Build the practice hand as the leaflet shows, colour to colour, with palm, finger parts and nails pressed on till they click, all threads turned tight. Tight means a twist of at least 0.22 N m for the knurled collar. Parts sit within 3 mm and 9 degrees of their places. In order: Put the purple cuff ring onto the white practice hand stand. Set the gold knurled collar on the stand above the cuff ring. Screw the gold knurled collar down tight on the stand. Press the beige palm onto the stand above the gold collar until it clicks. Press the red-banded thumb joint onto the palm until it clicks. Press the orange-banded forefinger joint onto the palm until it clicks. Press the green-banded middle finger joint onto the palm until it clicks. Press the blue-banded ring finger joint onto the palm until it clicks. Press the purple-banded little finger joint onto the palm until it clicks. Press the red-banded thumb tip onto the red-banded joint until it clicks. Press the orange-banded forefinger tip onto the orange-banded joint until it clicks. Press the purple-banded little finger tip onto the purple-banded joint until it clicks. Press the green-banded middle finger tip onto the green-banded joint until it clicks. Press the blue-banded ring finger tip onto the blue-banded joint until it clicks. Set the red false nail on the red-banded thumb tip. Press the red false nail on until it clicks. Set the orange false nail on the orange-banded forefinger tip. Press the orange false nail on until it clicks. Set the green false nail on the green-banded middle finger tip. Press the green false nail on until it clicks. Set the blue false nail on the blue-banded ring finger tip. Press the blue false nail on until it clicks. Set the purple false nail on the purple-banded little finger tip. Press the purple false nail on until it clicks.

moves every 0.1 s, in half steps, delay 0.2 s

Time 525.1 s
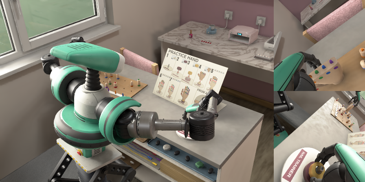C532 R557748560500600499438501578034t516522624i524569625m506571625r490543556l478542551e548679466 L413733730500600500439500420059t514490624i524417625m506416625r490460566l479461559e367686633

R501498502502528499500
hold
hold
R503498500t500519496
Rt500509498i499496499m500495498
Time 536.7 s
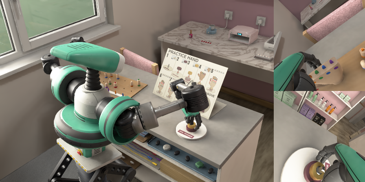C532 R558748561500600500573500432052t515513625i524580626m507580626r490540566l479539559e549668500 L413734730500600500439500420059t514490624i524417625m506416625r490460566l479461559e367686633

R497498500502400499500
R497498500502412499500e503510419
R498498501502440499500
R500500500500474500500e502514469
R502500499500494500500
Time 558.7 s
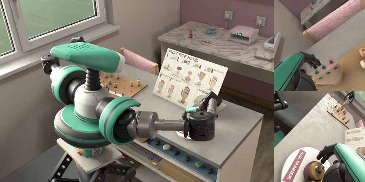C532 R557748560500600500430500571051t514514624i523580625m506580625r490540565l478540558e549678470 L413733730500600500439500420059t514490624i524417625m506416625r490460566l479461559e367686633

R500494500t500497500i500503500m501503500 L500496500t501497500i500503500m500503500
R499476498t500493500i500508500m501508500l500499501 L500480500t501496500i500502500m500502500
R499452496l500499501 L503462500t501487499i499506500m500506499r500500498l500500498
R504430482 L517456500t500498500i500501500m500501500r500500501l500500501
R512422462 L532466499502498499500t500489499i500507499m500506499r500500499l500500499
R521436433 L527500500t500504501i501500500m500500501r500500501l500500501
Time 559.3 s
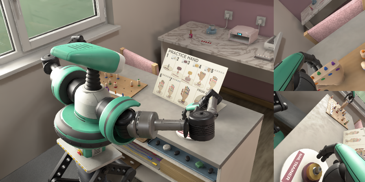C532 R557742560500600500430500571064t515508624i524587626m507587625r490541566l479539560e549676467 L413728730500600500439500420046t515482624i523421625m506421625r490460565l479461559e368686634

R526454410 L513532501500500500500i500499500
R530466397 L502542499
R531468396499500498500 L499532498m500499500
R533470395 L497516500
R532472393
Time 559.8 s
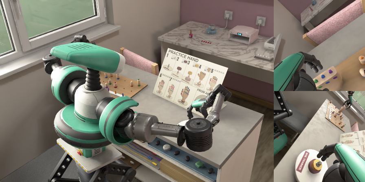C532 R563728540500600501430499571065t515507624i524587626m507587625r490541566l479539560e541678450 L418732730500600500440500420049t515485625i524421625m506421626r490460566l478461560e369687634

R532474393
R533476395
R533480395
R533482392
R533484392
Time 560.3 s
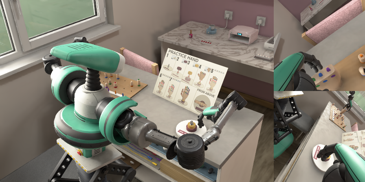C532 R571721513501600501430500571065t515507624i524587626m507587625r490541566l479539560e533684438 L418733730500600500440500420049t515485625i524421625m506421625r490460566l478461560e369687634

R533486392
R533488395
R530490402
R523492422
R517494446
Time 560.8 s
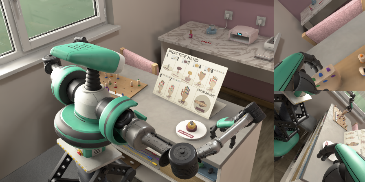C532 R579717485500600501430499571065t515507624i524587626m507587625r490541566l479539560e528686433 L417733730500600500440500420049t515485625i524421625m506421625r490460566l478461560e369687634

R511498470
hold
hold
hold
hold
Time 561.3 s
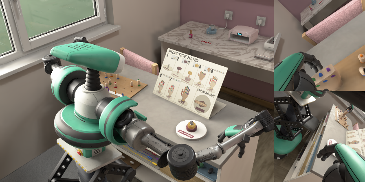C532 R582716475500600501430500571065t515507624i524587626m507587625r490541566l479539560e527686433 L417733730500600500440500420049t515485625i524421625m506421625r490460566l478461560e369687634

hold
L502500499
hold
L500502500
hold
L500500500
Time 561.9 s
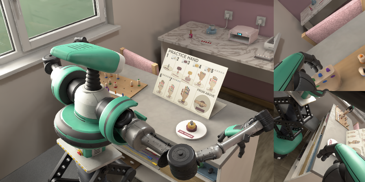C532 R582716475500600500430500571065t515507624i524587626m507587625r490541566l479539560e527686433 L418734730500600500440500420049t515485625i524421625m506421625r490460566l478461560e369687634

Lt500496500i500502500m500503500
L500498500t500494500i500505500m500505500
L500496503m500505500
Lt500495499i500504500m500505500
Lt500495499i500504500m500505500
Li500504500m500505500
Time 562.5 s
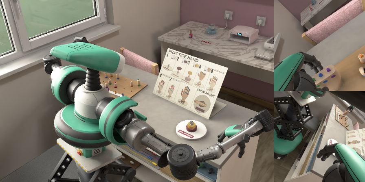C532 R582716475500600500430500571065t515507624i524587626m507587625r490541566l479539560e527686433 L418733731500600500440500420038t515479625i524426625m506426625r490460566l478461560e369687635

Lt499497500i500504500m500505500
Li500504500m500505500
Lt500497500i500504500m500505500
Lt500502500i500504500m500505500
Li500504500m500501500
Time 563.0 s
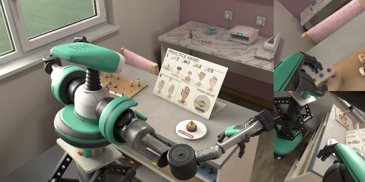C532 R582716475500600500430500571065t515507624i524587626m507587625r490541566l479539560e527686433 L418733731500600500440500420027t515475624i524432625m506434626r490460566l478461560e369687635

Li500504500
Li500504500
Lt500498500i500500499m500502499
L499500498t501487497i499505498m500507497r500500499l501500499
Lt502476493i498510496m499512495r500500497l501500497
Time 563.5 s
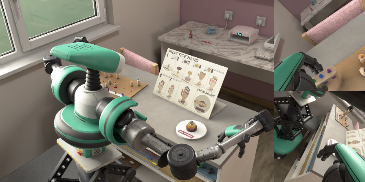C532 R582716475500600500430500571065t515507624i524587626m507587625r490541566l479539560e527686433 L418733731500600500440500420026t515477624i524437625m506436625r490460566l478461560e369687635

Lt503470490i498515496m499515494
Li498514495r500500497l501500497
L500498500i498515495r500500497l501500497
L500486500
L500470500t503471490r500500497l500500498
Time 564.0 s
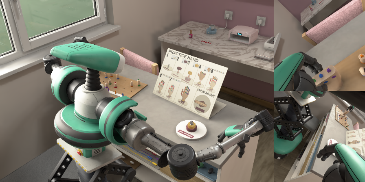C532 R582716475500600500430500571065t515507624i524587626m507587625r490541566l479539560e527686433 L418733731500600500440500420022t515474624i523438625m506437625r490460562l479461556e369687635

L504448495
L513434483r500499497l500499498
L537440459
L558460434
L569474418499502498500t502471489r499499499l500499499
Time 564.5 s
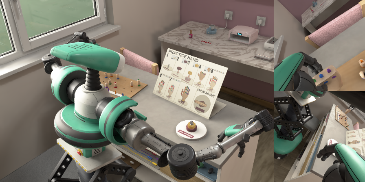C532 R582716475500600500430500571065t515507624i524587626m507587625r490541566l479539560e527686433 L421722727500600500440500420022t515474624i523438625m506438625r491460558l479460552e368685634

L573480413
L573482413499502498500
L573484413r500499499l500499499
L574482415499502498500
L574482415
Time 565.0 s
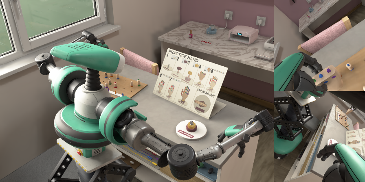C532 R582716475500600500430500571065t515507624i524587626m507587625r490541566l479539560e527686433 L438717705500600500439501421022t515474624i523437625m506437625r490459557l478459551e361683629

L574480415
L573482413498502501500
L573482413
L575484412499502498500
L575484412499502498500
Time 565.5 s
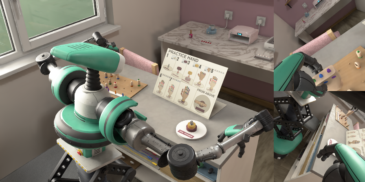C532 R582716475500600500430500571065t515507624i524587626m507587625r490541566l479539560e527686433 L457712682500600500438500421022t515474624i523437625m506437625r490458556l478458551e364684631

L574486415e544502530
L574486415500502500500
L573486413
L572490411498502501500
L575490412
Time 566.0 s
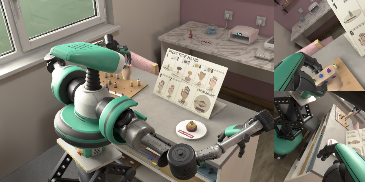C532 R582716475500600500430500571065t515507624i524587626m507587625r490541566l479539560e527686433 L475709659500600500437501422022t515474624i523437625m506437625r490458556l478458551e376685638

L575492412499502498500e588498526
L573494413500504500500e587496521
L573494413t502472490i498514495m499515493r500499499e598496516
L573494413500502500500e603496510
L573496413e604494501
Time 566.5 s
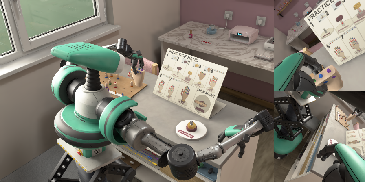C532 R582716475500600500430500571065t515507624i524587626m507587625r490541566l479539560e527686433 L493708636500600500436500423022t515474624i523437625m506437625r490458556l478458551e399685644

L573498413e604492494
L573498413499502498500e609494483
L572502411e604494477
L572502411502502499500e601488469
L573502413502502499500
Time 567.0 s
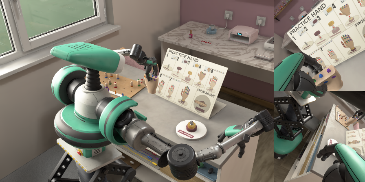C532 R582716475500600500430500571065t515507624i524587626m507587625r490541566l479539560e527686433 L512708613500600499435499424022t515474624i523437625m506437625r490457556l478458551e427683641

L572504411e593478455
L571502414e586466448
L570502415e581472442
L571502414499502498500e576472435
L571504414e572468429
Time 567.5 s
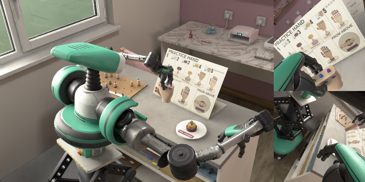C532 R582716475500600500430500571065t515507624i524587626m507587625r490541566l479539560e527686433 L531709590500600500435500424022t515474624i523437625m506437625r490457556l478458551e451677629

L571504414500502497500e570474420
L571502414e562476416
L572502416500502497500e555464406
L566504423e548478409
L555508433500502497500e539494418
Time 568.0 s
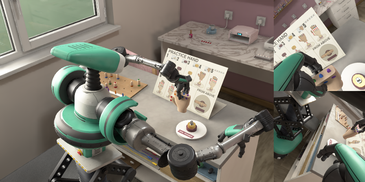C532 R582716475500600500430500571065t515507624i524587626m507587625r490541566l479539560e527686433 L549711567499600500434500425022t515474624i523437625m506437625r490457556l478458551e468670607

L534520461
L512528486
L501522502
hold
L500498503
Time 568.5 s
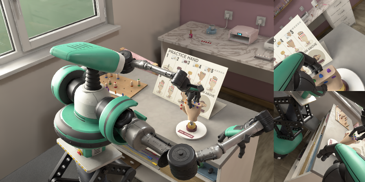C532 R582716475500600500430500571065t515507624i524587626m507587625r490541566l479539560e527686433 L556717558500600500433500426022t515474624i523437625m506437625r490457556l478458551e474671596

hold
hold
hold
L498500504500500503500
L496504505499500506500
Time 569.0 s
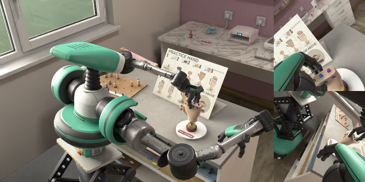C532 R582716475500600500430500571065t515507624i524587626m507587625r490541566l479539560e527686433 L557717558500600500433500426022t515474624i523437625m506437625r490457556l478458551e474671596

L497506502499500506500
L498506501t501472490
L500504500
L500506500
L499508498
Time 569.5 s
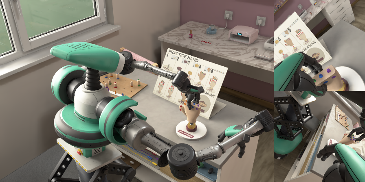C532 R582716475500600500430500571065t515507624i524587626m507587625r490541566l479539560e527686433 L556719558497600500433498426022t514474624i523437625m506437625r490457556l478458551e474672596

L497510500
L498510501
L498508501
L499504498
L499500498
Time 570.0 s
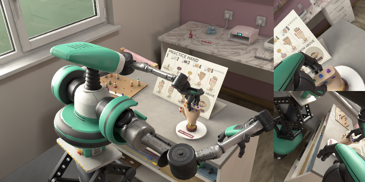C532 R582716475500600500430500571065t515507624i524587626m507587625r490541566l479539560e527686433 L556722559498600500433498426022t514474624i523437625m506437625r490457556l478458551e474673596

hold
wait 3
L497498500
hold
hold
hold
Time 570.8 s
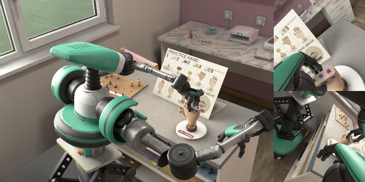C532 R582716475500600500430500571065t515507624i524587626m507587625r490541566l479539560e527686433 L556722558498600500433498426022t514474624i523437625m506437625r490457556l478458551e474673596

L500502500t504459481i498520492m499522488r500500501
L500506500t506454476i497523490m499525486
L500508500t506451473i496526489m498528484
L499510498i497526489r500499500
L497514500
L497518500
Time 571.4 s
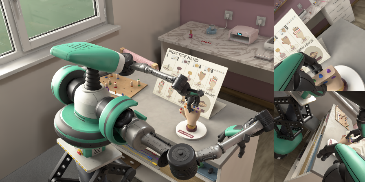C532 R582716475500600500430500571065t515507624i524587626m507587625r490541566l479539560e527686433 L556723558498600500433498426021t514473624i524438625m506437625r490457556l478458551e474674596

L497522500
L497526500
L498528501t509450472i497527487m499527485
L498530501
hold
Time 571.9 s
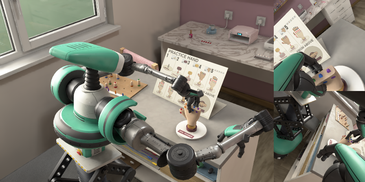C532 R581716475500600500430500571065t515507624i524587626m507587625r490541566l479539560e527686433 L557723558499600500433499426021t513473624i522438625m505437625r490457556l478458551e474675596

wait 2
L496528501
L496518501
L498510501
L497502500
L496496501
L496492501
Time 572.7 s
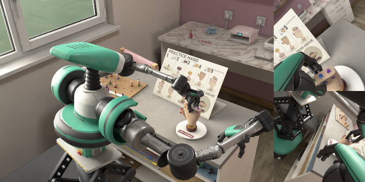C532 R582716475500600500430500571065t515507624i524587626m507587625r490541566l479539560e527686433 L557723558498600499433498426021t514473624i522438625m505437625r490457556l478458551e474675596

L496490501
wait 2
L496492501t504472490i499514495m500515494
Lt500501500i500501500m500501500
Li500499500m500499500
Lt500501500i499499500
Lt500501499i499499499m500499499
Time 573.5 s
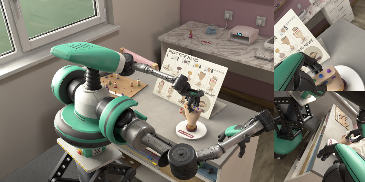C532 R582716475500600500430500571065t515507624i524587626m507587625r490541566l479539560e527686433 L557723558497600500433498426024t514475624i523436626m506436626r490457556l478458551e474674596

Lt500502499i500498499m500498499
Lt500507500i501492500m500492499r500502503l500501503
Lt501506501i501490501m500491500r500501503
Li501494500m501494500r500502506l501502506
Lt501500501
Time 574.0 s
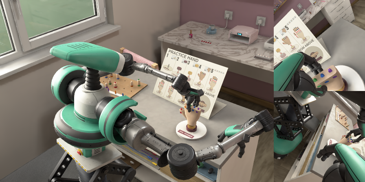C532 R582716475500600500430500571065t515507624i524587626m507587625r490541566l479539560e527686433 L556722558497600499433498426035t514479624i522430625m506429625r490458558l478459552e474674596

L498486501r499500503l500500503e500484497
L497462502r500500502l500500502
L482452516500494500500r500500502l500500502
L451460538500482500500
L426480558500472500500r500500502e462476564
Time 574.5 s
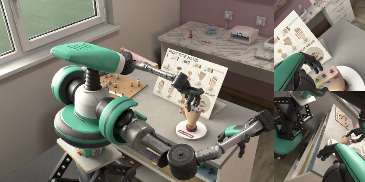C532 R582716475500600500430500571065t515507624i524587626m507587625r490541566l479539560e527686433 L556717559497600500433498426040t515480625i523426625m506426625r490459564l478460558e473670597

L414494569499468498500r500501501e453468571
L411504574498468501500r500501501e449470569
L408508574498468501500m500501500e442468564
L408508574500466503500e440470558
L408506574500466503500e433460551
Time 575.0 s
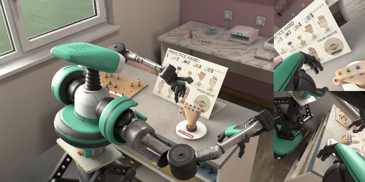C532 R582716475500600500430500571065t515507624i524587626m507587625r490541566l479539560e527686433 L536714575499600499453499412040t515480625i523426625m506426625r490460566l479460559e461663615

L409508575500466503500e429452541
L411508579500466500500e426458538
L414510579500466500500e424464535
L414514579498464501500e424478535
L416514582500464503500e426498538
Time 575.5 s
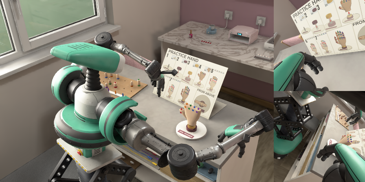C532 R582716475500600500430500571065t515507624i524587626m507587625r490541566l479539560e527686433 L514716595500600499481499402039t515480625i523426625m506427625r490460566l479460559e442653626

L418518584500466503500e425510539
L420520587500466503500e424518538
L423520588501466502500e423520533
L425522588501468502500e424522528
L428522589501468502500e425522522
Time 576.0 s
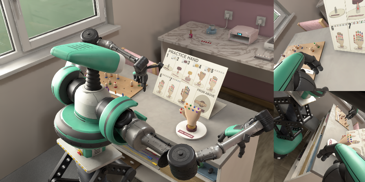C532 R582716475500600500430500571065t515507624i524587626m507587625r490541566l479539560e527686433 L493720617500600499512499401039t515480625i523426625m506427625r490460566l479460559e422655636

L429526590501468502500e427526518
L432528591501468502500e432530515
L435528594501468502500e438530510
L436528596501468502500e443530506
L437528594503468500500e447536506
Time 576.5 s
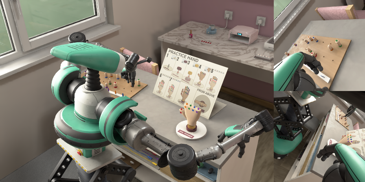C532 R582716475500600500430500571065t515507624i524587626m507587625r490541566l479539560e527686433 L476726641500600499540499408039t515480625i523426625m506427625r490460566l479460559e403662641

L436528593503468500500
L436528593503468500500
L437530594500468500500
L443530585502470499500
L454532570503476500500e490512500
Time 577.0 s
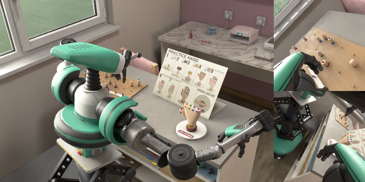C532 R582716475500600500430500571065t515507624i524587626m507587625r490541566l479539560e527686433 L460734666500600499564499423039t515480625i523426625m506427625r490460566l479460559e391671642

L471534545503484500500
L487532519
L497526502
hold
hold
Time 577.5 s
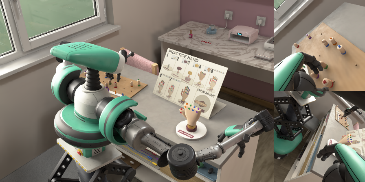C532 R582716475500600500430500571065t515507624i524587626m507587625r490541566l479539560e527686433 L452742679501600500575499434039t515480625i523426625m506427625r490460566l479460559e390674642

hold
L500500500
hold
L501500502
hold
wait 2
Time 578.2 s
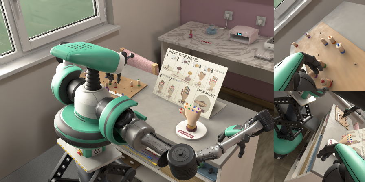C532 R582716475500600500430500571065t515507624i524587626m507587625r490541566l479539560e527686433 L452743679501600500575500434039t515480625i523426625m506427625r490460566l479460559e390674642

L498512494
L496526491
L495532494
L498528497
L499516498
hold
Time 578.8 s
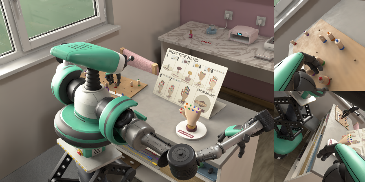C532 R582716475500600500430500571065t515507624i524587626m507587625r490541566l479539560e527686433 L452749677501600500575500434039t515480625i523426625m506427625r490460566l479460559e391676642

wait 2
Lt500494499i501504500m500505500
hold
Lt500494500i500504500m500505500
Li500504500m500505500
Lt500497500i500504500m500505500
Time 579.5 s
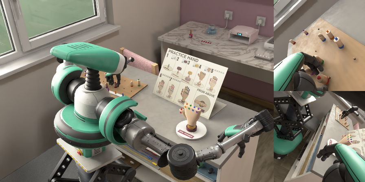C532 R582716475500600500430500571065t515507624i524587626m507587625r490541566l479539560e527686433 L452750677501600500575500434030t515475624i524430625m506431625r490460566l479460559e391676642

Lt500496500i500504500m500505500
Lt500495500i500504500m500505500
Lt500496500i500504500m500505500
Lt500496500i500504500m500505500
Lt499500500i500504501m500501500
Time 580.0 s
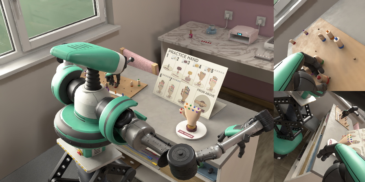C532 R582716475500600500430500571065t515507624i524587626m507587625r490541566l479539560e527686433 L452750677501600500575500434018t515470625i524436625m506438625r490460566l479460559e391676642

Li500504500
Lt500495498i499501499m500503498
Lt501489497i499501499m500505498r500500498l500500498
Li499501499r500500497
Lt501491498i500503499r500500497l501500497
